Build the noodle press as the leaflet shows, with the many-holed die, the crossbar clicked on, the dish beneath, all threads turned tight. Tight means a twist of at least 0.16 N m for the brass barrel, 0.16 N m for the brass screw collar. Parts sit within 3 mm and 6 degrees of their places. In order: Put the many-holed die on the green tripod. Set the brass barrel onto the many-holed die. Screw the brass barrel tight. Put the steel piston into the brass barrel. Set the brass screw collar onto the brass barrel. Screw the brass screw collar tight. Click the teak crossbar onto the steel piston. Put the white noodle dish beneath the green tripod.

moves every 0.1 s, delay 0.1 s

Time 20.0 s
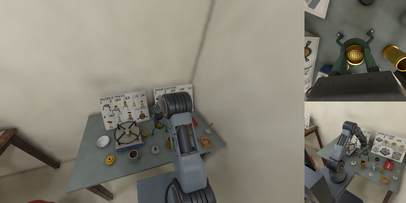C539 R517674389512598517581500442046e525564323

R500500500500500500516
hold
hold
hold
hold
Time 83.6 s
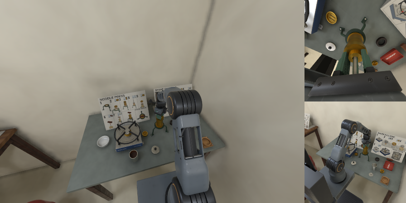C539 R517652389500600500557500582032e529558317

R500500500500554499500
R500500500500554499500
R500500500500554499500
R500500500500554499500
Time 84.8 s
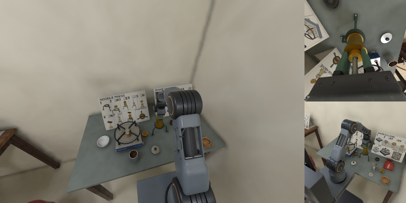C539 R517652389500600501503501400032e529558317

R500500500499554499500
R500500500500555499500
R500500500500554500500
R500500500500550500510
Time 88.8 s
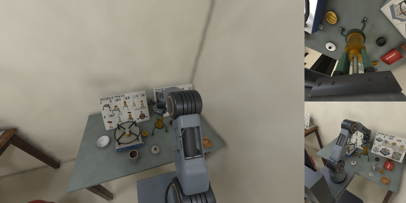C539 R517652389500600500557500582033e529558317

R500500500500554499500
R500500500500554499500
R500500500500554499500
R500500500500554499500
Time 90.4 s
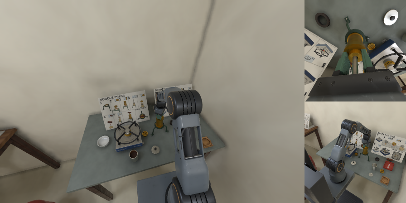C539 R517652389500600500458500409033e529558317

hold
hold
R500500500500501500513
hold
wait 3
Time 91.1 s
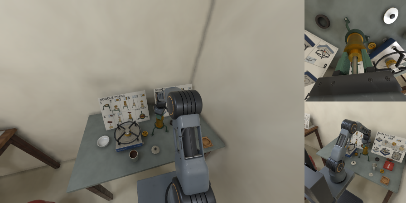C539 R517652389500600500455500411034e529558317

hold
hold
hold
R500490500
R500478500
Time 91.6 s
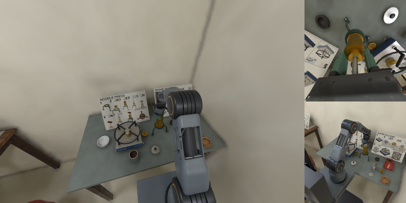C539 R517652389500600500454500411046e529558317

R500467500
R501463501
R507468502499502500500
R515478502499504500500
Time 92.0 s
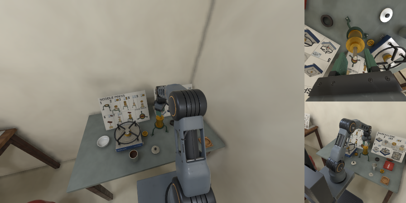C539 R518639389500600501454501411046e530554312

R529490505500507500500
R541498507500510500500
R544505507500510500500
R541508507500509500500
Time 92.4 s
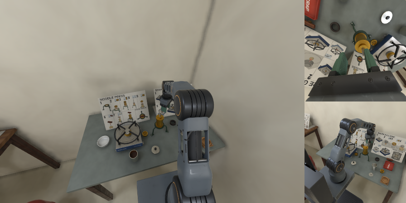C539 R527633390500600500447500415046e534554312

R531507505500507500500
R521504503500505499500
R510502501
hold
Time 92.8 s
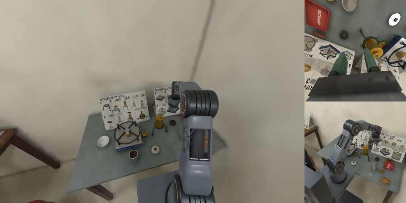C539 R543636393500600500436500423046e539556314

R500500500500500500500
hold
B501500500
B509500502
B524500506
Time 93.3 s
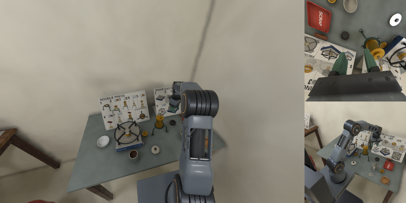C539 R545636393500600500435500424046e540556314

B538500507
B547500506
B550500507
B545500508
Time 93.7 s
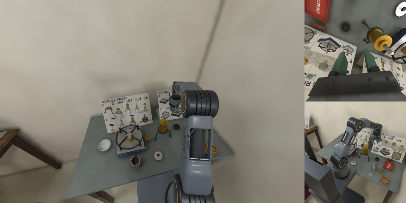C539 R545636393500600500436500424046e540556314

B535500506
B520499503
hold
hold
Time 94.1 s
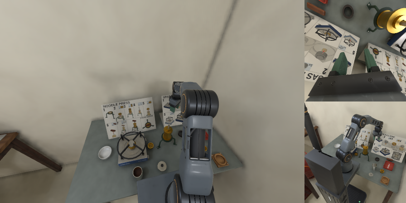C540 R545637393500600499436500424046e540556313

hold
hold
hold
hold
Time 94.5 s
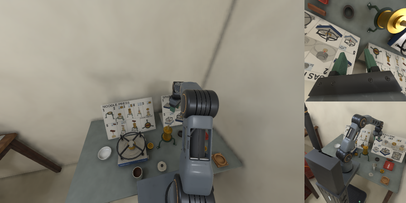C539 R545636393500600500436500424046e540556314

hold
hold
hold
R508508501500498500492 B500500500
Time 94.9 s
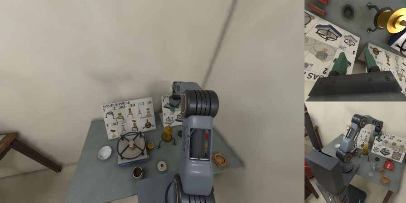C539 R545636393500600500436500424046e540556314

R517517503500496500500
R527527504500489500500
R534534505500482500500
R538539506500479500500
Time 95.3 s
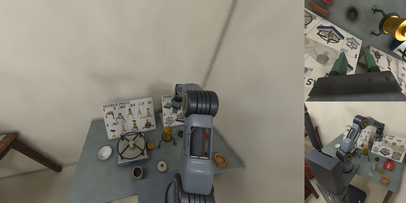C539 R552643394500600499443500418043e543558318

R540541506501477501500
R541542506501476501500
R542541506501476500500
R542542506500476500500
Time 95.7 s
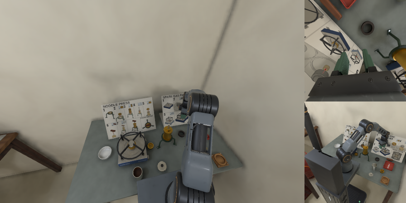C539 R569662397499600500474500403038e552569326

R541541506500476500500
R538538506501477500500
R533534505501480499500
R525525504501487499500
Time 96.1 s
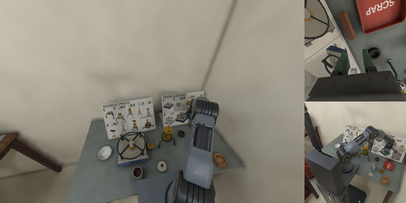C539 R587680399499600500510500401038e562584333

R516516503
R508508502500499500500
hold
hold
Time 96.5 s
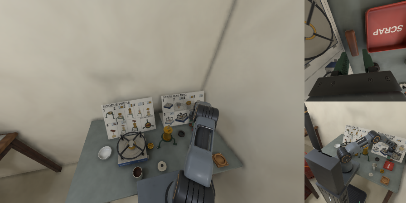C539 R595688401500600500522500402038e567592335

hold
hold
R506505502
R512511504500499500500
R511516504
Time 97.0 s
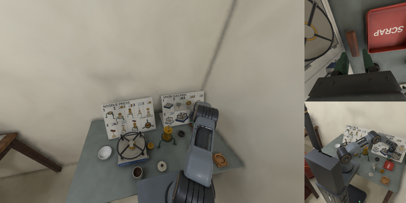C539 R596689401500600500522500402038e567594336

R506518502
R502517501
R501514501
R500508500
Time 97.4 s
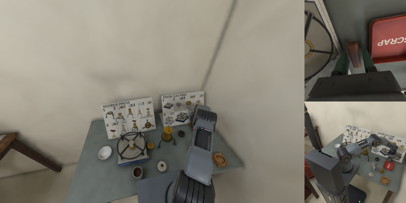C539 R599696402500600499523500403038e569602337

hold
hold
R500500500500500500462
hold
hold
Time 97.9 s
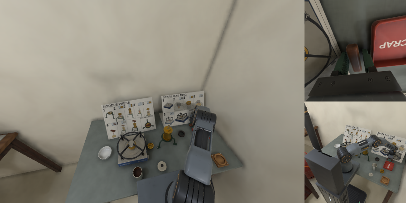C539 R599698402500600500523500403038e569603337

hold
hold
hold
hold
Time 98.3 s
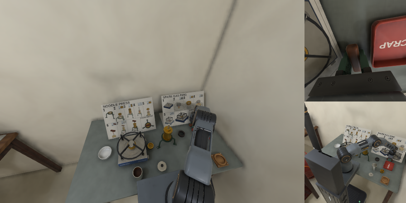C539 R599698402500600500523500403024e569603337

hold
R500487500
R498474499
R488467495500501500500
R476465490
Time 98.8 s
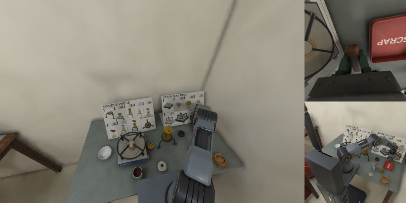C539 R599693402500600500523500403023e569598336

R465461486500502500500
R457460483500503500500
R453461481499503500500
R453462481499503500500
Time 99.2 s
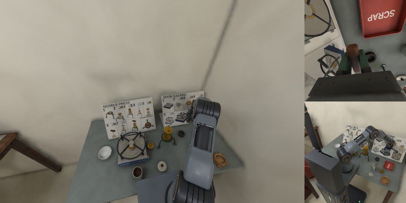C539 R585676397500600501520501402023e560578330

R453463480
R452463480499501501500
R451463480499501501500
R451464481
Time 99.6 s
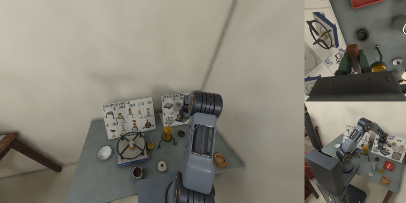C539 R567661389501600501517500401023e549561319

R451464481
R452464481
R455467482499499500500
R459470483499498500500
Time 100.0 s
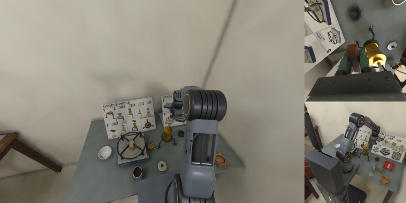C539 R542643379500600500516500401023e539550306

R469477488500497500500
R479485492500497501500
R489493496499498501500
hold
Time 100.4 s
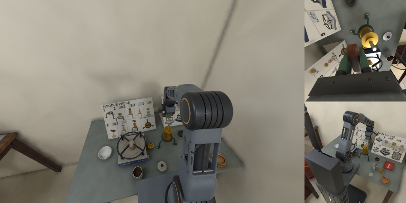C539 R528633374500600500520500402023e535546297

hold
hold
hold
R503501488
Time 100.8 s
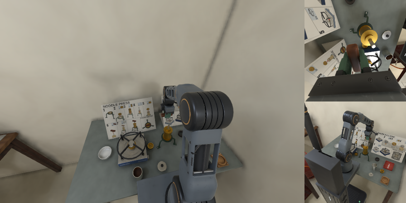C539 R528632373500600500521500402023e534546297

R506502476
R507502470
R507504472
R505507483
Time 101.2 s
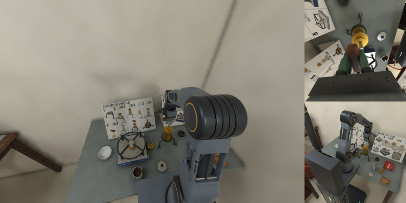C539 R530634363500600500521500402023e535543290

R502510494
R500511499
R500509500
R500505500
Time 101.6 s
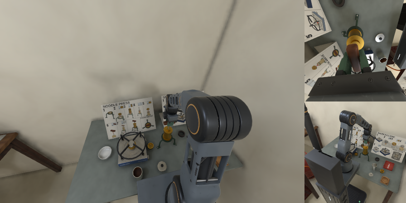C539 R531637360500600499521499402023e536543288

hold
hold
hold
R500502500
R500505500
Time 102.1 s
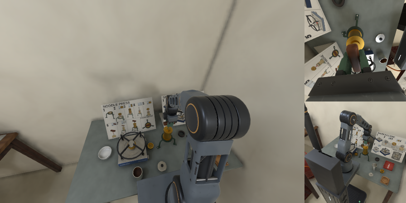C539 R531639360500600500521500402023e535543289

R500507500
R500508500
R500511500
R500513500
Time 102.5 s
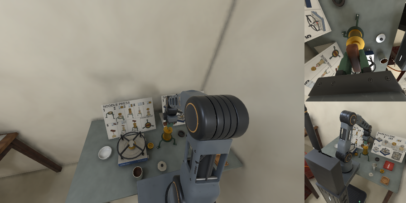C539 R531640361500600500521500402023e535543290

R500513500
hold
hold
hold
R500506500
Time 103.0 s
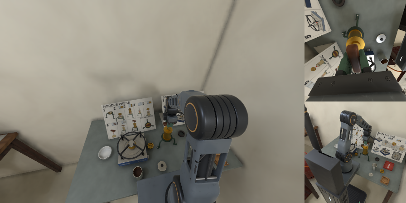C539 R531640361500600501521501402024e535543290

R500501500499500500518
R501500500
hold
hold
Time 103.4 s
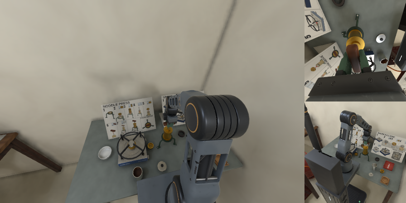C539 R531640360500600500521500402023e536543289

R500500500
hold
hold
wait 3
R500488500
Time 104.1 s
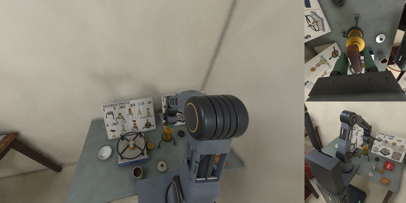C539 R531640360500600500521500402041e535543290

R499476500500499500489
R492472498501496500500
R483476495500491500500
R467487491500481499500
